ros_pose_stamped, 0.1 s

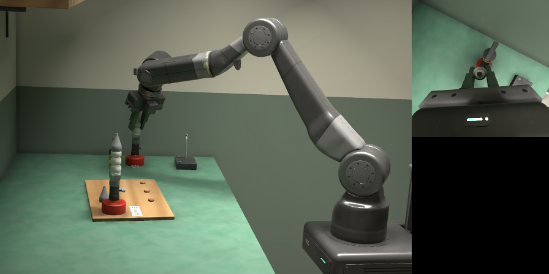R 611 -484 1011, 23 -40 -89, -87 -49 0, 24. Camera 784 1613 1444, -18 -96 -21, -98 17 5
pose: {position: {x: 0.6115, y: -0.4836, z: 1.0112}, orientation: {x: 0.839, y: -0.490, z: 0.203, w: 0.118}}
gripper: {position: 0.0244}

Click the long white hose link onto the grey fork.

pose: {position: {x: 0.6120, y: -0.4844, z: 1.0038}, orientation: {x: 0.842, y: -0.493, z: 0.192, w: 0.109}}
gripper: {position: 0.0000}
